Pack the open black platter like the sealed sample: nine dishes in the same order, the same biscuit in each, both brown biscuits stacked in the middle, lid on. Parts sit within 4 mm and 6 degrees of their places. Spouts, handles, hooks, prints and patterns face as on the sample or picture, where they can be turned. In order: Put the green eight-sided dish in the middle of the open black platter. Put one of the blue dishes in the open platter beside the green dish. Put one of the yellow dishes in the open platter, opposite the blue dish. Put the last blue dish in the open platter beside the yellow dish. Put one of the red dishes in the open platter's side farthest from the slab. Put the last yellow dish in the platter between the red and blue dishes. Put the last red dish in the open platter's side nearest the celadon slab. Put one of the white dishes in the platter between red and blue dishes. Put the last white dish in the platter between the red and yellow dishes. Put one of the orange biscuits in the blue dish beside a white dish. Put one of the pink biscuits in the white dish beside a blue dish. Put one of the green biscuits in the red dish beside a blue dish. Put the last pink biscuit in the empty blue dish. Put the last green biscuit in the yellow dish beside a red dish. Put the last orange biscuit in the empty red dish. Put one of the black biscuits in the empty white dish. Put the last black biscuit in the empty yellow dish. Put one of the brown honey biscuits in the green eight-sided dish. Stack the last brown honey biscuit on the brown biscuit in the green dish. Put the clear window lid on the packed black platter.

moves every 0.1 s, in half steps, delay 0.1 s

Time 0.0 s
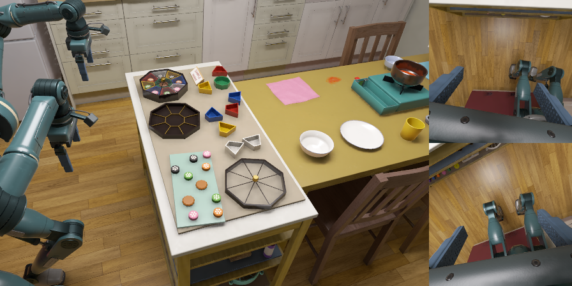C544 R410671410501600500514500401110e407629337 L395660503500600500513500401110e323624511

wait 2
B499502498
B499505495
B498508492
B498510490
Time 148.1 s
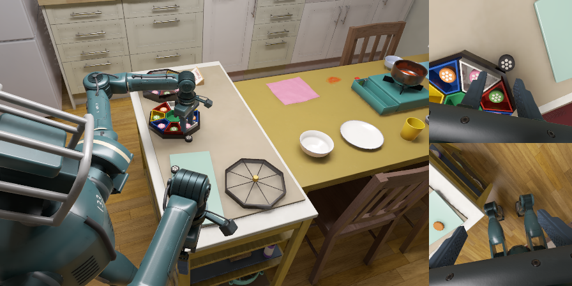C544 R497671342501600500482500402110e472629273 L485715493500600502449502414042e411662481

L504518491498518499500
L502508496498508499500
hold
hold
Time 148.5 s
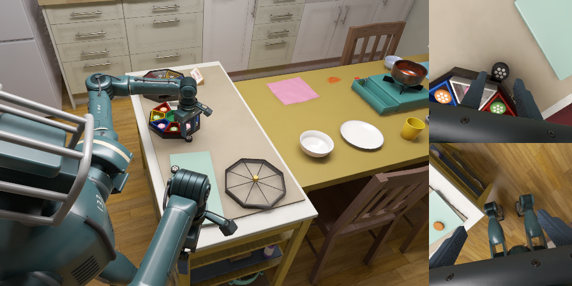C544 R497671342501600500482500402110e472629273 L486719491500600500435500424042e412663482

L500510500
L500518500
L500524500
L500524500
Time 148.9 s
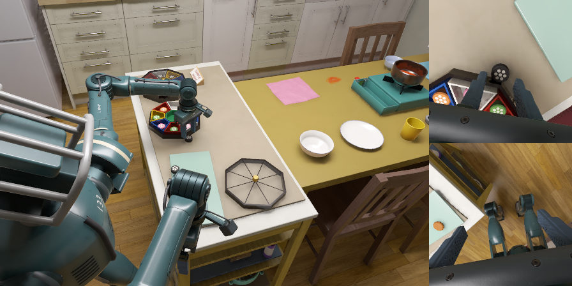C544 R497671342501600500482500402110e472629273 L486721491500600500435500424042e412663482

L500522500
L500516500
hold
L500502500
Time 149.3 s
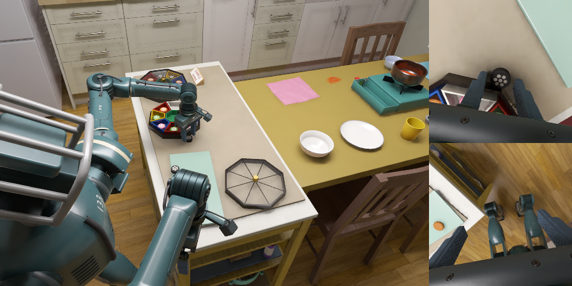C544 R497671342501600500482500402110e472629273 L486726491500600500435500424042e412663482

L500500500500500500488
hold
hold
hold
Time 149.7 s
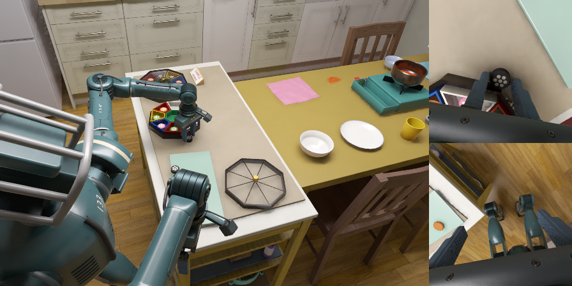C544 R497671342501600500482500402110e472629273 L486726491500600500435500424031e412663482

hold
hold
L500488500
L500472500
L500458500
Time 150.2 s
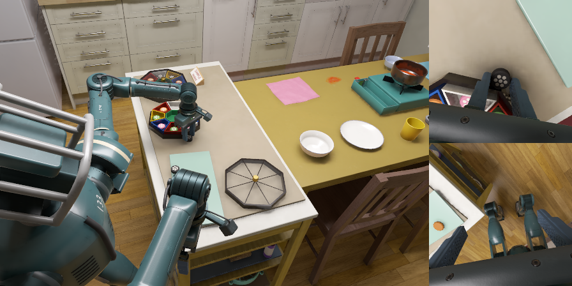C544 R497671342501600500482500402110e472629273 L486723491500600500435500424031e412663482

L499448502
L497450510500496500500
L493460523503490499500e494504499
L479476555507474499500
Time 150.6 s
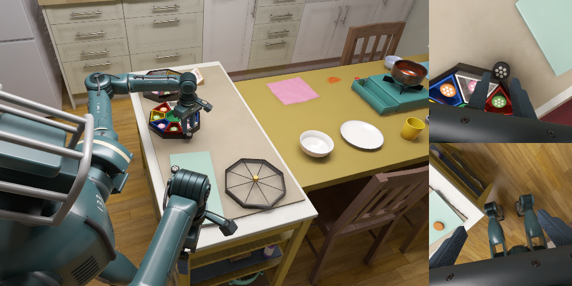C544 R497671342501600500482500402110e472629273 L486713493500600501438501422030e411662482

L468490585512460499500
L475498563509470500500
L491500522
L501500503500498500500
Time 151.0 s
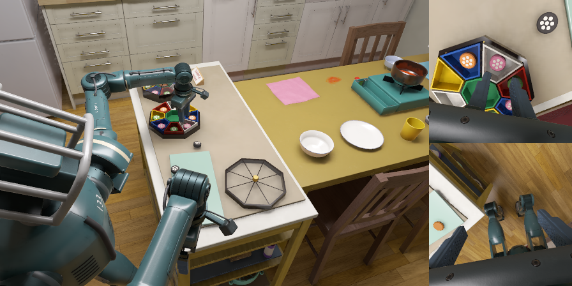C544 R497671342501600500482500402110e472629273 L481712505500600506454505411030e409661481

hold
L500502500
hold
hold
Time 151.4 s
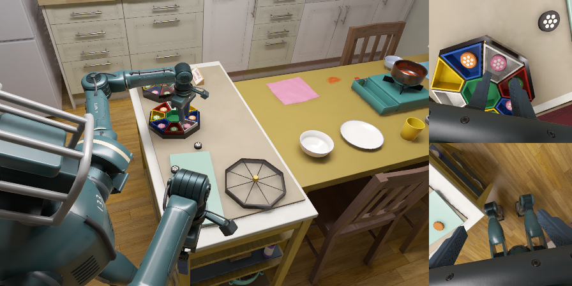C544 R497671342501600500482500402110e472629273 L481712505500600506455505411030e409661481

L504500491500496500512
L513500478498492499500
L531502451496484498500
L546506427494474499500
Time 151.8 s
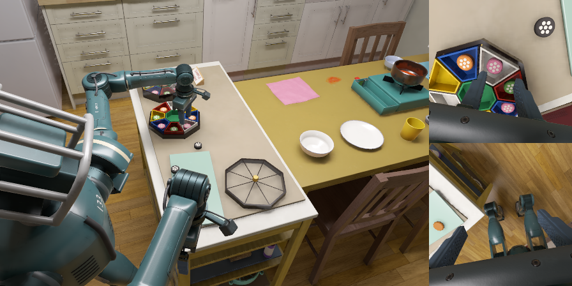C544 R497671342501600500482500402110e472629273 L484712500500600505461504408042e411661481

L554518415494468499500
L549530420494470499500
L537532440496478500500
L522526464497486501500
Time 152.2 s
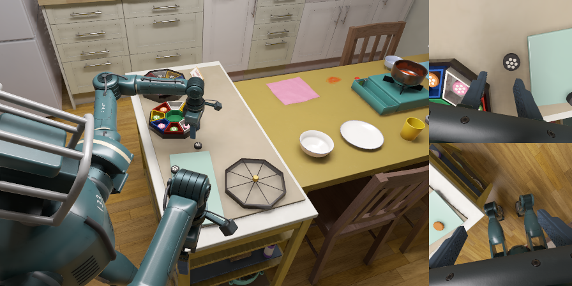C544 R497671342501600500482500402110e472629273 L494717484500600501480501402042e419663483

L511516483498494499500
L503506495498498499500
L500500500
hold
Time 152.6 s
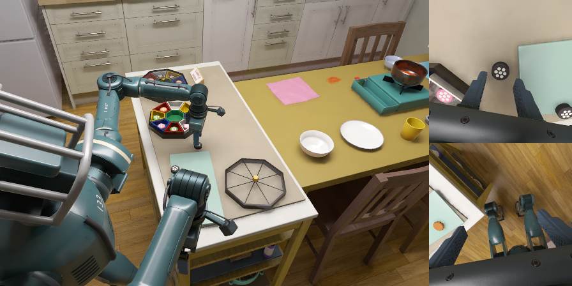C544 R497671342501600500482500402110e472629273 L496719482500600500483500401042e421663484

hold
L500508500
L502518501
L502524501
L500526500
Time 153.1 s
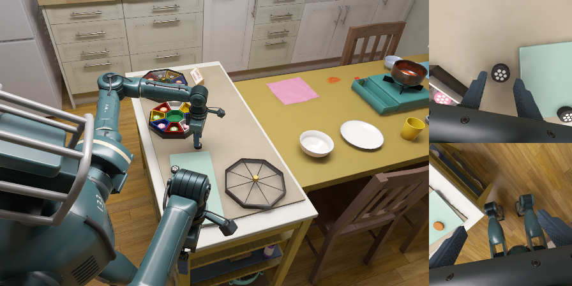C544 R497671342501600500482500402110e472629273 L496722482500600500483500401042e421663484

L500522500
L500516500
hold
hold
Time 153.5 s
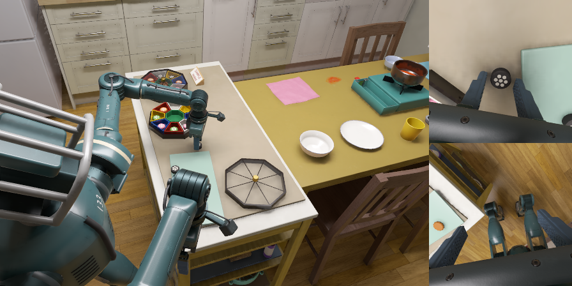C544 R497671342501600500482500402110e472629273 L496726482500600500483500401042e422663484

L500500500499500497487
hold
L500500500500500500500
hold
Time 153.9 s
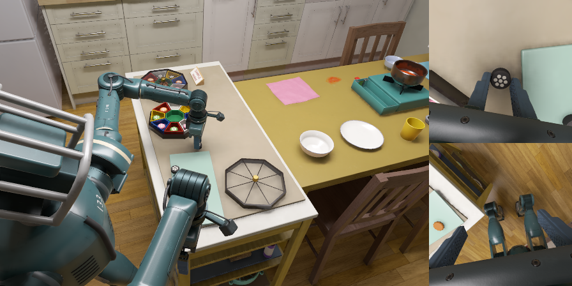C544 R497671342501600500482500402110e472629273 L496726482501600499483500401031e421663484

hold
hold
L500488500
L500474500
L500456500e496504500
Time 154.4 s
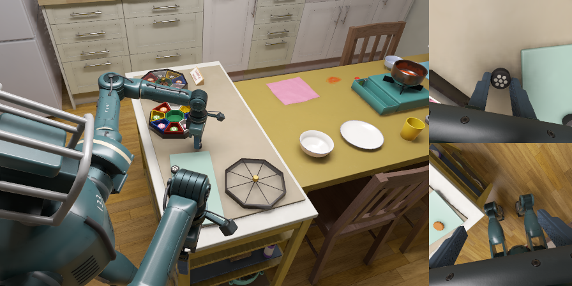C544 R497671342501600500482500402110e472629273 L496725482501600500483500401030e421663484

L500448500e497508501
L496450507
L490458520502498501500
L475476550506494501500
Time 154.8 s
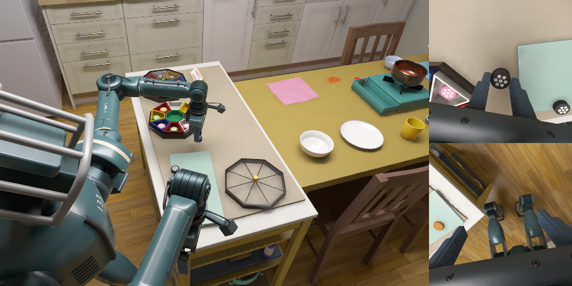C544 R497671342501600500482500402110e472628273 L495714483501600500484500401030e420663484

L461490581509490500500
L449500606512488499500
L440500620513486500500
L437500625513486500500e469496491
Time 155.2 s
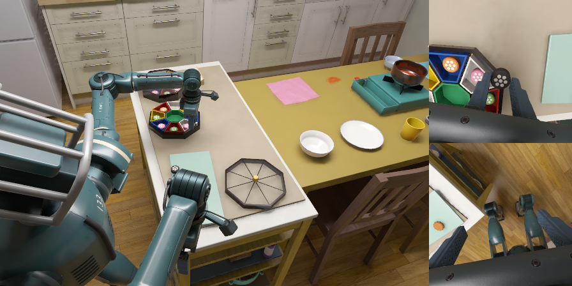C544 R497671342501600500482500402110e472628273 L488712498501600506490506401030e414661482

L438502623513486500500e480500495
L446508612514488498500e486504497
L454512596512488499500e496504500
L465514574509492500500e502504501
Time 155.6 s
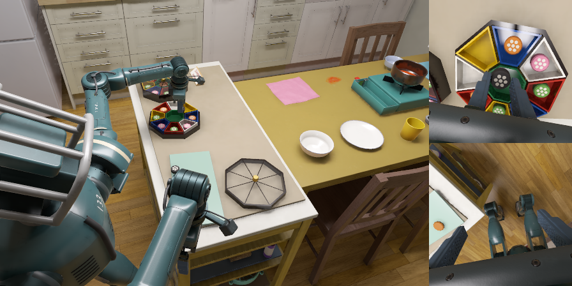C544 R497671342501600500482500402110e472628273 L474713526500599516501516401030e409661481

L476514553507494499500e502504501
L485510530
L492504516503498499500
hold
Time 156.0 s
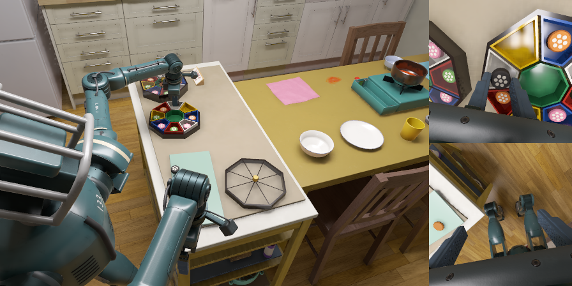C544 R497671342501600500482500402110e472628273 L469715536500598519505519402030e409662481

hold
hold
hold
L501506503
L501512503
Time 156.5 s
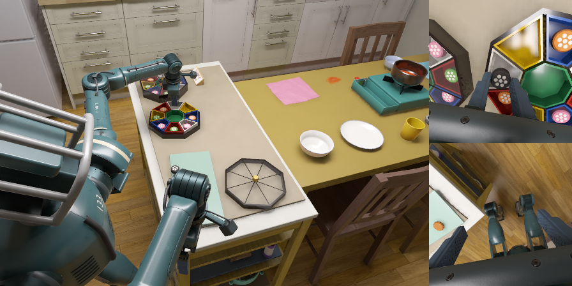C544 R497671342501600500482500402110e472628273 L469716537500598520506520402030e409662481

L501516503
L500518500
L500518500
L500516500
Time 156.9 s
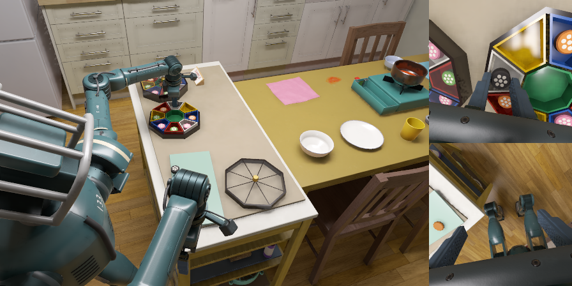C544 R497671342501600500482500402110e472628273 L469719537500598520506520402030e409663481

L500512500
L501506498
L501502498
L500500500500500500503
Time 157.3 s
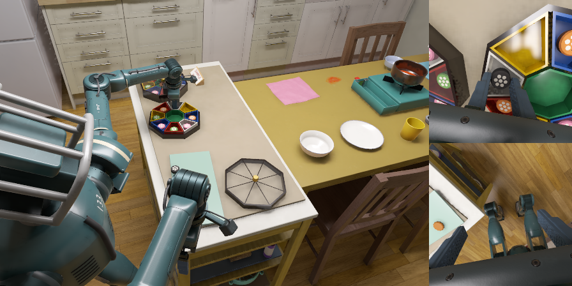C544 R497671342501600500482500402110e472628273 L469721537500598520506520402030e409663481

hold
hold
hold
hold
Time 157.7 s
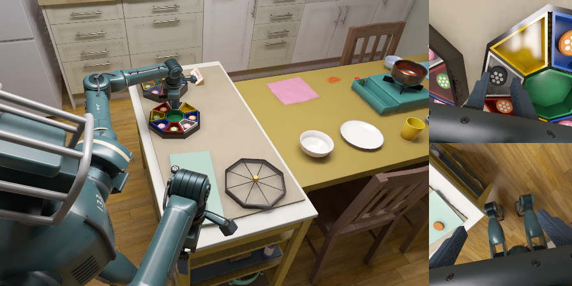C544 R497671342501600500482500402110e472628273 L469721537500598520506520402033e409663481

hold
L500494500
L500486500
L498480499
L498480499500502500500
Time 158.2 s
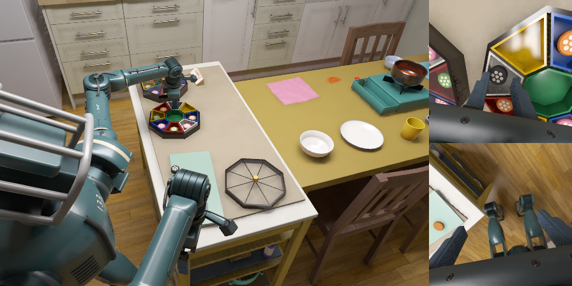C544 R497671342501600500482500402110e472628273 L469720537500598520506520402033e409662481

L500484500500506500500
L502492501499512502467
L501498503495528506500
L501500503493548510500
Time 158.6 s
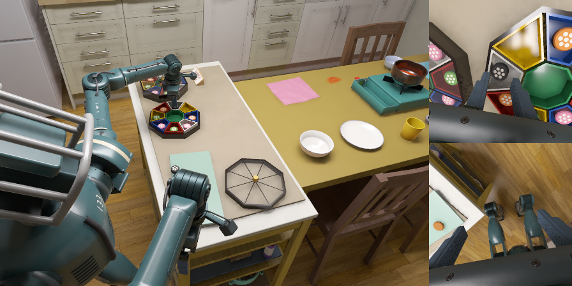C544 R497671342501600500482500402110e472628273 L469717537500598519498519402027e410662481

L498500504490564511500
L498500504490572511500
L501502503488578510500
L501502503489576508500
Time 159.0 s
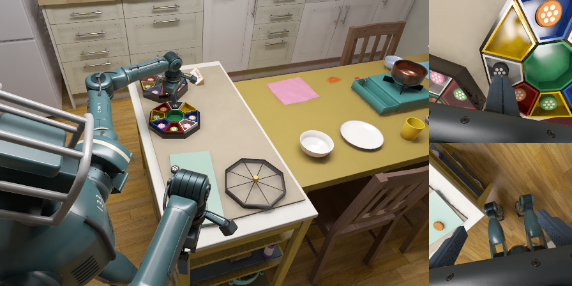C544 R497671342501600500482500402110e472628273 L469717538500599513458512410000e412662482

L500502504489576508500
L500504504490574506500
L499506502491566504500
L499504502492556503500
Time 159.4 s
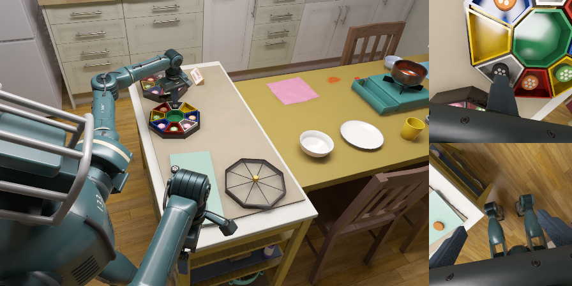C544 R497671342501600500482500402110e472628273 L469717539500600504415502447000e416663483

L499502502494538499500
L502502501496522498500
hold
hold
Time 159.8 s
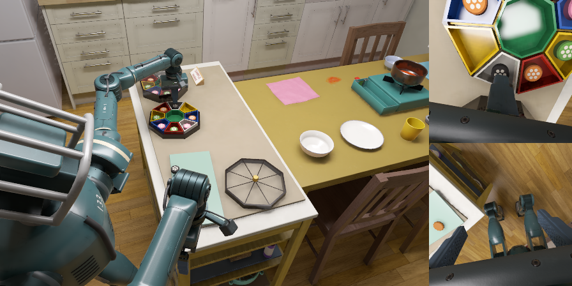C544 R497671342501600500482500402110e472628273 L469718539501600500403501475000e418664483

hold
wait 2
L499504502
L499510502
L500514500500502500500
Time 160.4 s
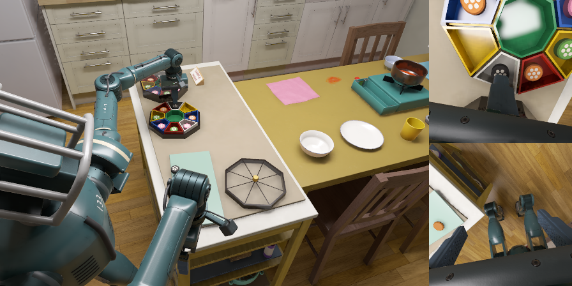C544 R497671342501600500482500402110e472628273 L469719539501600500403501475000e418665484

L500516500
L500516500
L500514500
L500510500
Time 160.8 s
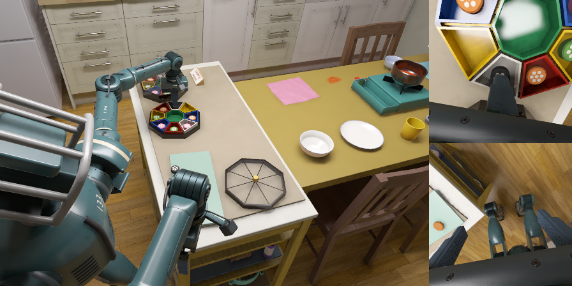C544 R497671342501600500482500402110e472628273 L469722539500600500403500476000e418665484

L500506500
L501504498
hold
L499502497499498502500
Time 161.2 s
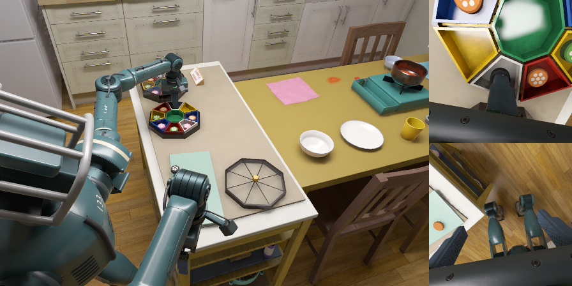C544 R497671342501600500482500402110e472628273 L469723539501600500403500476000e418665484

L500500496499494502500
L502502492500494500500
L503502490500494500500
L502502492500494500500
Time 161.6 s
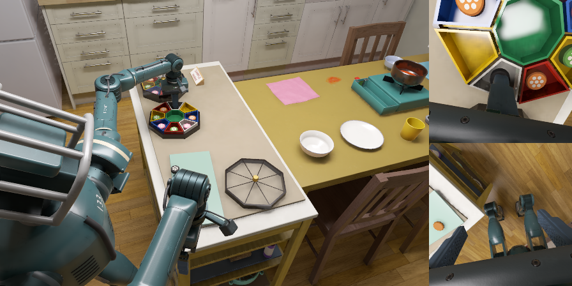C544 R497671342501600500482500402110e472628273 L469723538500600500404500472000e417665483

L502502496500496500500
L501502498
L501500498
L501498498
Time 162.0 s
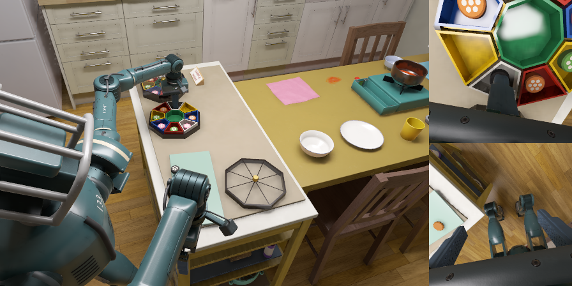C544 R497671342501600500482500402110e472628273 L469723537500600500404500470000e417665483

L500494500
L500486500
L500480500
L500480500
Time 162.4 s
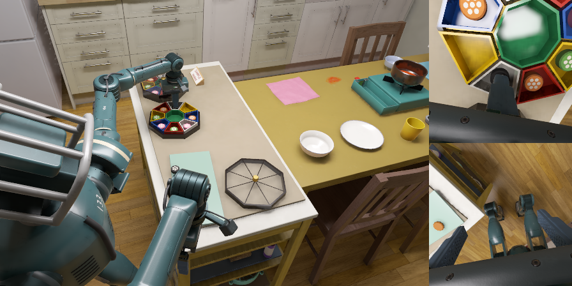C544 R497671342501600500482500402110e472628273 L469720537500600500404500471000e417664483

L499482502500500500536
L499488502
L500496500
hold
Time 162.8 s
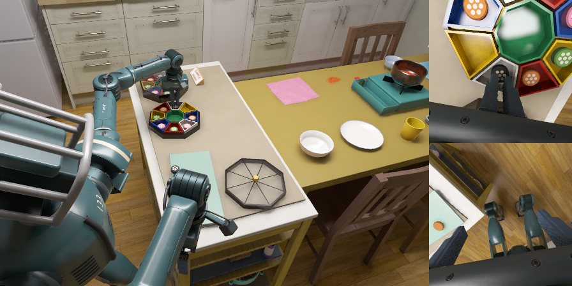C544 R497671342501600500482500402110e472628273 L469718537500600500404500471014e417664483

hold
hold
hold
hold
L501494494500498500506
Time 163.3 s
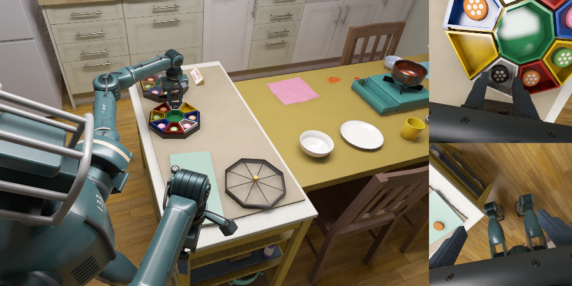C544 R497671342501600500482500402110e472628273 L469718537500600500404500471036e417664483

L501488480500496500500
L505486451500490500500
L507484423500482500500e453498487
L508488399500478500500e447498485
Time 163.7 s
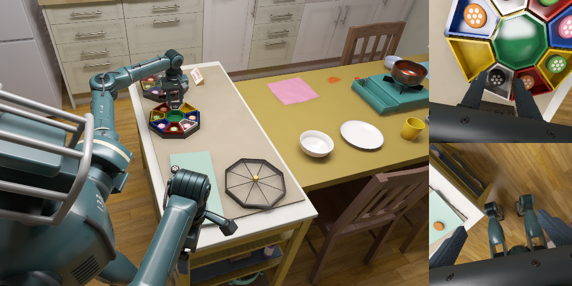C544 R497671342501600500482500402110e472628273 L470716532500600500406500467042e413663482

L509494384500476500500
L510498377498474499500
L511500376498472499500
L511502376498474499500
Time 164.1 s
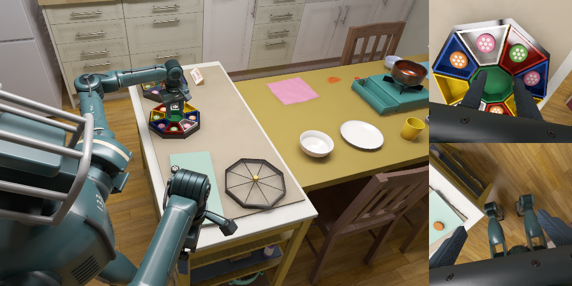C544 R497671342501600500482500402110e472628273 L472714508500600501413500451042e402662479

L512504374498474499500
L511506376498474499500e495500497
L511508376497474501500e507502504
L511512376497472501500e518500509
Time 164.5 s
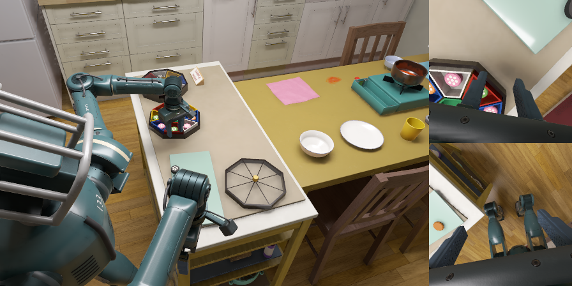C544 R497671342501600500482500402110e472628273 L474715482500600501424501435042e399660477

L511514380497474501500e531498514
L509514393498478499500e538502514
L508510412498482499500
L506506438497488501500
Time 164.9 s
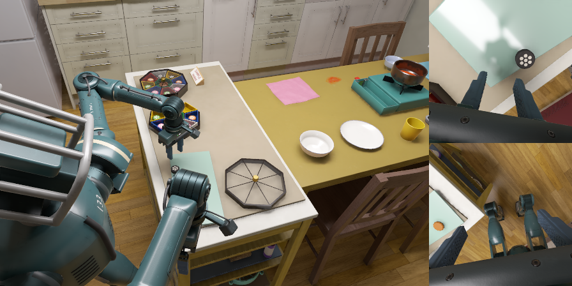C544 R497671342501600500482500402110e472629273 L476718457500600501438501422042e405660479

L503506463497492501500
L501504485
L500500496
hold
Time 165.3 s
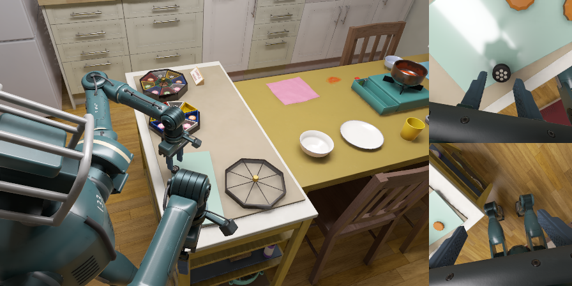C544 R497671342501600500482500402110e472629273 L477719448500600500443500418042e410660481

hold
hold
L500508500
L498514499
L498520499499500497500
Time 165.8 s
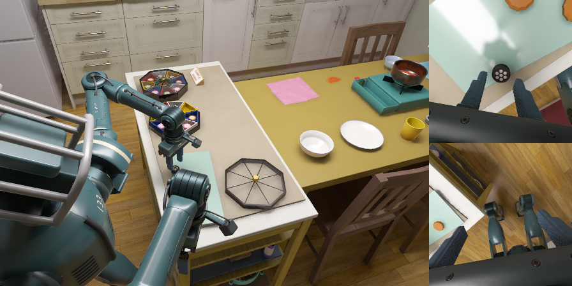C544 R497671342501600500482500402110e472629273 L477719447500600500443500418042e410660481

L498520499
L498516499
L500512500
L502508501
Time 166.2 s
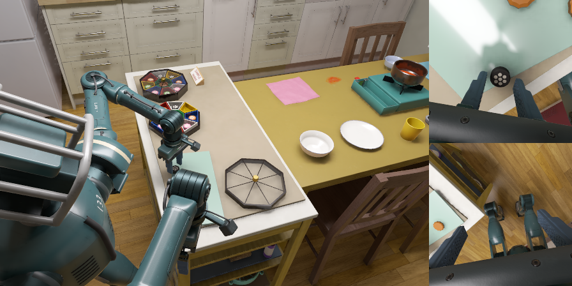C544 R497671342501600500482500402110e472629273 L476723447501600500443500418042e409660481

hold
hold
L500500500500500500487
hold
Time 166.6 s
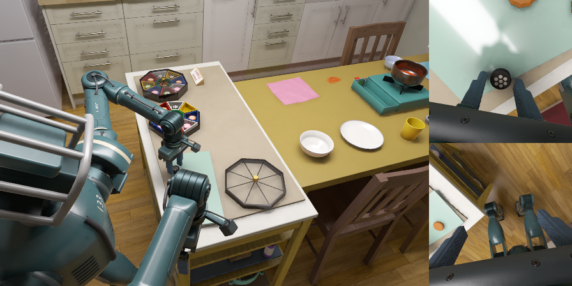C544 R497671342501600500482500402110e472629273 L476724447501600500443500418042e409660481

hold
hold
hold
hold
L498488499
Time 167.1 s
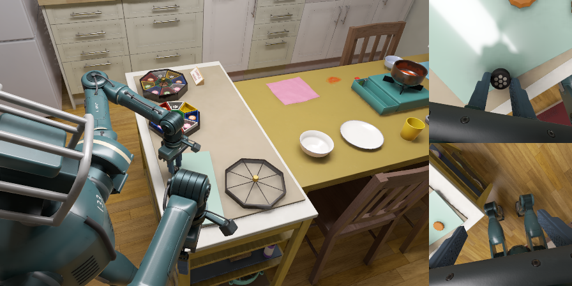C544 R497671342501600500482500402110e472629273 L476724447501600500443500418030e409660481

L498474499
L500460500
L502452501e499510502
L503456508
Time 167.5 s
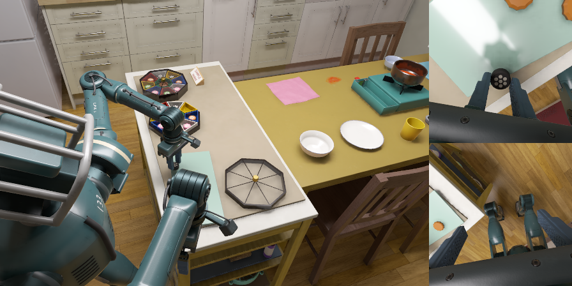C544 R497671342501600500482500402110e472629273 L476716447501600500443500418030e408661481

L503466521500502500500
L503482551503502499500
L505494583504504496500
L507500611507504495500e466504487
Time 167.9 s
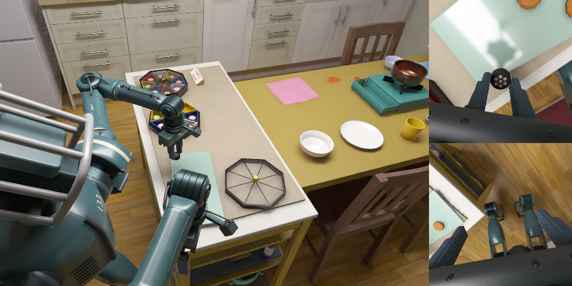C544 R497671342501600500482500402110e472628273 L477712455502600501442502418030e406661480

L509500625507506495500
L508500632507506495500
L509500632507506495500
L509502632509506496500
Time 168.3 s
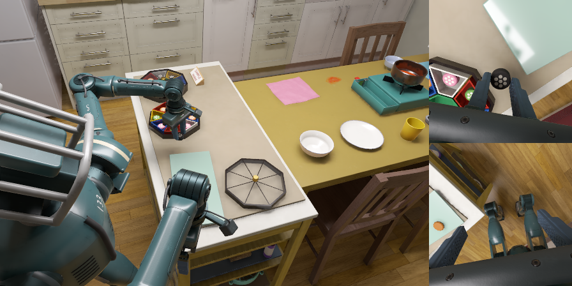C544 R497671342501600500482500402110e472629273 L479712482506600505439507421030e401661478

L509502634510506494500e514510507
L509506630510506494500e521514511
L510508626508506493500e531510514
L509510612507504495500e536506514
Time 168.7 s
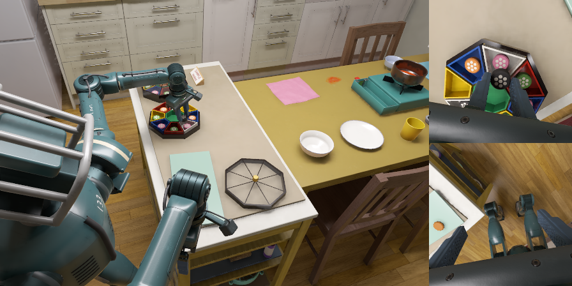C544 R497671342501600500482500402110e472629273 L481713513511599510436515425030e405663480

L507512598508504497500e534512513
L507512575508504497500e529508510
L506510555e523506507
L505506534
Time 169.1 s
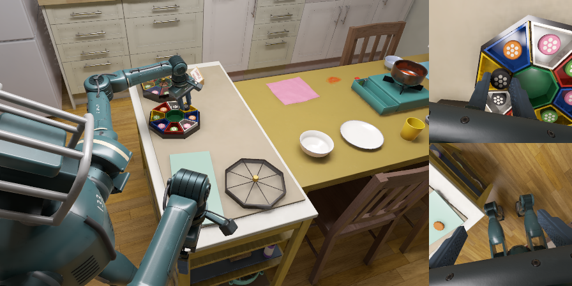C544 R497671342501600500482500402110e472629273 L482715530513598513434519427030e412664482

L504504518503500499500
L502502505
hold
hold
